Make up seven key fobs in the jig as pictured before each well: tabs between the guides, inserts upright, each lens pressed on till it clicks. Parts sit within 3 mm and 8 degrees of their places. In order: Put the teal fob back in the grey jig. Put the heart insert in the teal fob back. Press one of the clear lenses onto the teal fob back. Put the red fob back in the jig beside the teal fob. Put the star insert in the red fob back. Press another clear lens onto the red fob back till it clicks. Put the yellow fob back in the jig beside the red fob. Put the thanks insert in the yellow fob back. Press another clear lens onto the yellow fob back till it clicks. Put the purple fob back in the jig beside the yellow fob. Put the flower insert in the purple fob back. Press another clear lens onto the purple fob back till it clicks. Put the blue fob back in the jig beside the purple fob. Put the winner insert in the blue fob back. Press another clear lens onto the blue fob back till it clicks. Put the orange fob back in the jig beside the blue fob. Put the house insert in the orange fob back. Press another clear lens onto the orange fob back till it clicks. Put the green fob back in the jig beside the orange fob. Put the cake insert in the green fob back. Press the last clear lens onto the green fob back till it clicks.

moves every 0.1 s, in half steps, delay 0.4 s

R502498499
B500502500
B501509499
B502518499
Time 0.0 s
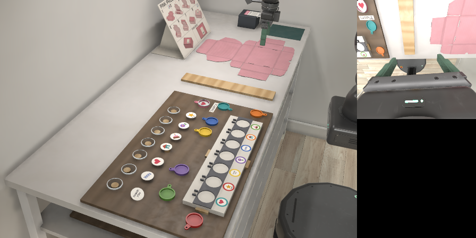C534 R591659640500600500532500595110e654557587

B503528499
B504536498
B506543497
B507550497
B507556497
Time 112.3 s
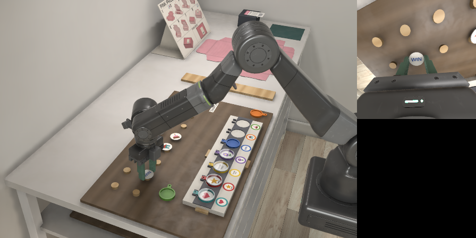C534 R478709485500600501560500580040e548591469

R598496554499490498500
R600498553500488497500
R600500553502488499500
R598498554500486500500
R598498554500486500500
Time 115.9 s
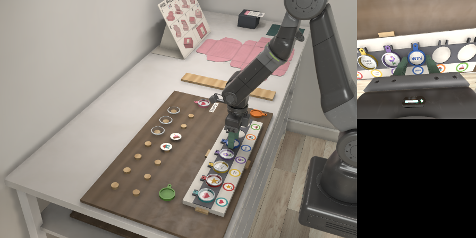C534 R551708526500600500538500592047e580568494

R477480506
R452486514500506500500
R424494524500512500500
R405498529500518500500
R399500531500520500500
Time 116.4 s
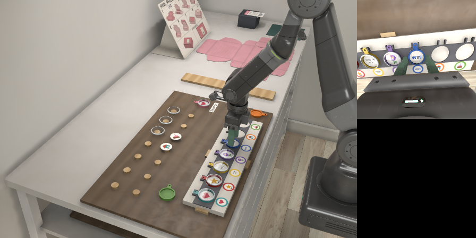C534 R550706526500600500539500592047e582567493

R399500531501520502500
R399498531501522502500
R399498531501522502500
R399502531498520501500
R399506531498520501500
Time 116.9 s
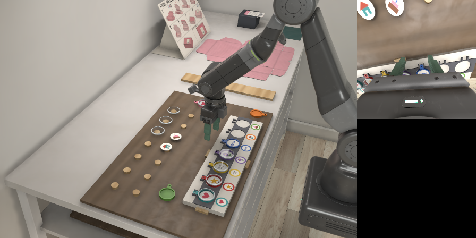C534 R529704532501600500550500587061e573573495

R400510530501520502500
R412512525501516502500
R430512521501512502500
R450508515501508502500
R472504507
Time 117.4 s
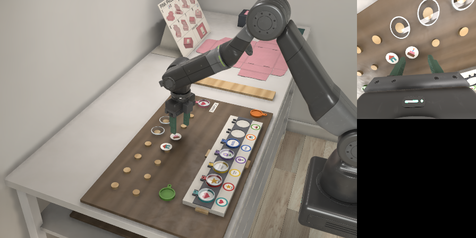C534 R498705541501600499568500574061e555589501

R490500503
hold
hold
R502500499
hold
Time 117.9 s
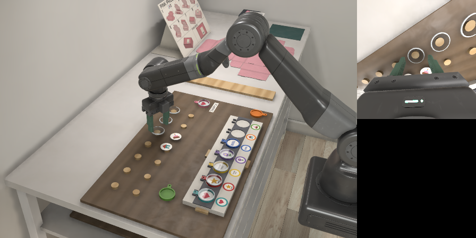C534 R483708546500600500573500568061e548598503

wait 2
R502500499
R504506499
R504512499
R502514499
R502512499
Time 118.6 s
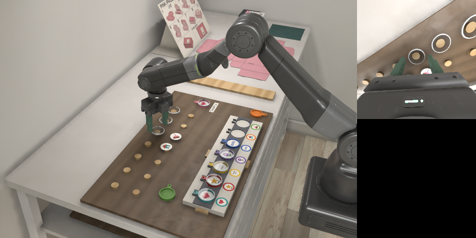C534 R483708546500600500573500568061e548598503

R502506499
R502502499500502500477
hold
hold
hold
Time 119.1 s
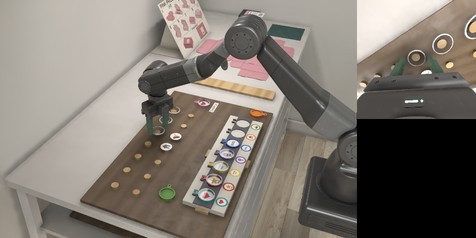C534 R483711546500600500573500568061e547600503

hold
hold
R503492500
R503482500
R509468498
R521458494
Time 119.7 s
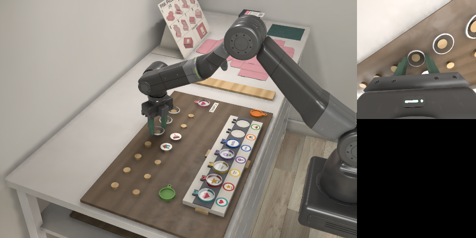C534 R483711546500600500574500567048e547600503

R544462485
R575480475
R595492471
R604496469
R607498467
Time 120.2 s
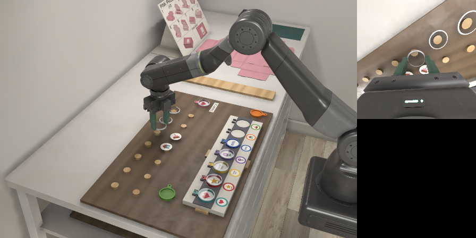C534 R488704544500600500574500567048e552593501

R607500467
R606500468
R606500468
R606500468
R603504468
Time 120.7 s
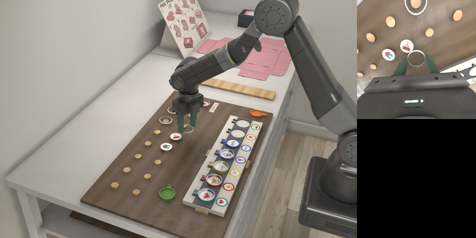C534 R515703536499600500574500567048e567577497

R592506471
R578506475
R556502483
R531500490
R512500496
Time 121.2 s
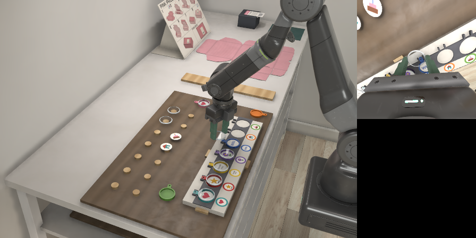C534 R543704528500600500574500567048e580568493

hold
hold
hold
hold
hold
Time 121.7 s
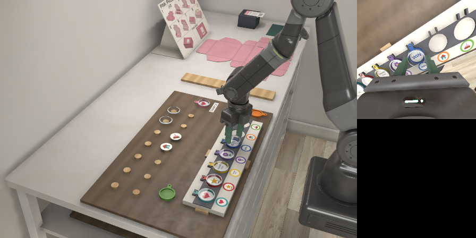C534 R551705526500600500574500567048e583566493

R503504500
R503508500
R503510500
R502510499
R500508500
R500506500
R502508499
R502510499
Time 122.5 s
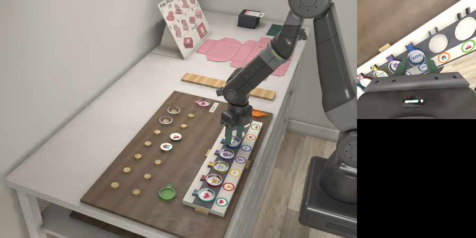C534 R551707526500600500574500567048e582567494

R502516499
R502518499
R502518499
hold
hold
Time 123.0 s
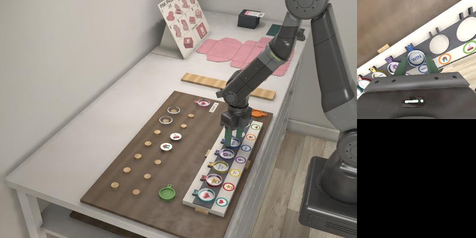C534 R551708526500600500574500567048e580568494

R502508499
R502500499499500498510
R502498499499500498508
hold
hold
R502498499
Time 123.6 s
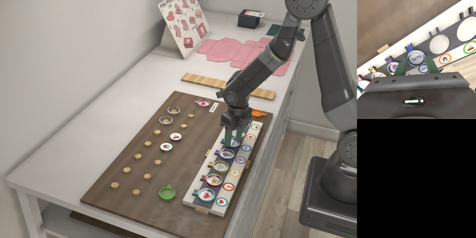C534 R551708526500600500574500567048e581568494

R502488499
R503478500501500502506
R508480509501508502500
R514486520500522500500
R523492541500542500500
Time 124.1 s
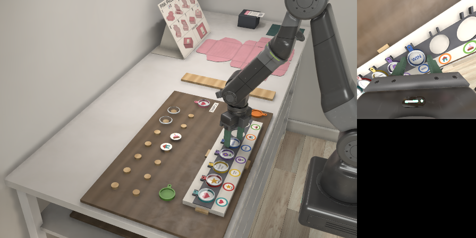C534 R551708526501600500574500567056e581568494

R534498560500558500500
R543500571500568500500
R544500575500572500500
R544498575500574500500
R544498575500574500500
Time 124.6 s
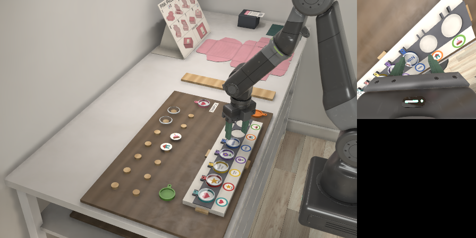C534 R554704533500600500587500549062e585566495

R546500576500574500500
R545500577502574499500
R544500575502574499500
R544500573502572499500
R541502570500572500500
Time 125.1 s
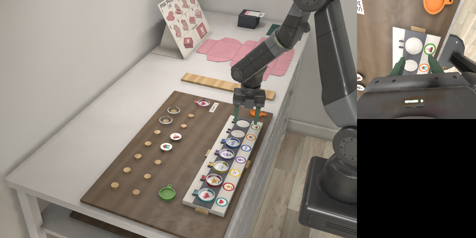C534 R567704556500600499597500475062e591568510

R538502562500568500500
R529502548502556499500
R521500535502544499500
R512500518502528499500
R506498508503512500500
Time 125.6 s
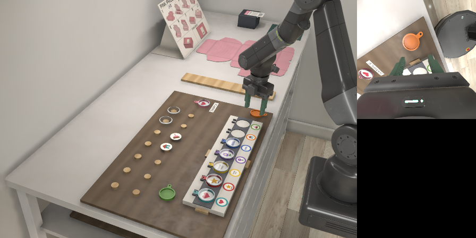C534 R578705576500600499560499420062e595572522

R501498502501504502500
hold
hold
hold
hold
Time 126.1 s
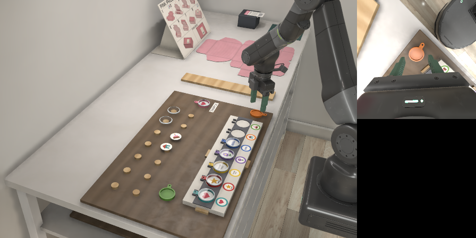C534 R581705581500600500540500408062e596574525

R499512496
R499528496502500499500
R500536497
R500534497
R502522496
R500510497500500500482
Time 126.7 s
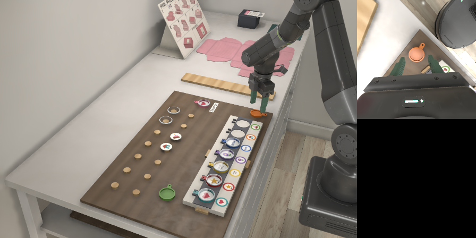C534 R581708581500600500539500408062e595575527

R500500497
hold
hold
hold
hold
